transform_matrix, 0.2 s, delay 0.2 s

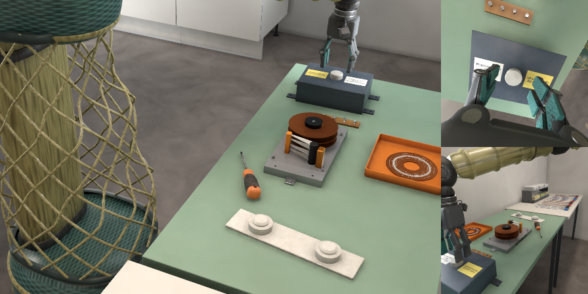R 764 311 937, 0 0 -100, -100 0 0, 67. Camera 1089 -1362 1701, -32 78 -54, 92 40 3
matrix: -0.004 -1.000 -0.002 0.764 -1.000 0.004 0.005 0.311 -0.005 0.002 -1.000 0.937; gripper: 0.067

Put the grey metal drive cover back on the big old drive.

matrix: 0.009 -1.000 0.000 0.765 -1.000 -0.009 0.006 0.311 -0.006 0.000 -1.000 0.932; gripper: 0.059
